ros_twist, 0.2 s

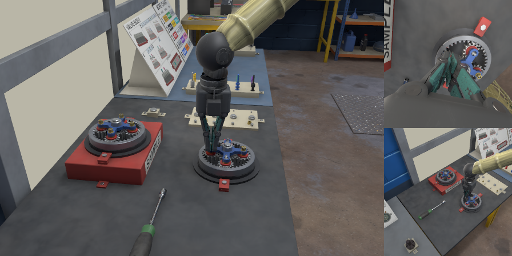R 682 -243 69, 1 1 -100, -93 -36 -1, 3. Base. Camera 456 475 509, 32 -82 -47, -93 -36 0

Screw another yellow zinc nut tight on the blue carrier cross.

twist: {linear: {x: 0.004, y: -0.001, z: 0.001}, angular: {x: 0.02, y: -0.01, z: -1.57}}
gripper: {position: 0.000}
cmd_vel: {linear: {x: 0.000, y: 0.000}, angular: {z: 0.00}}
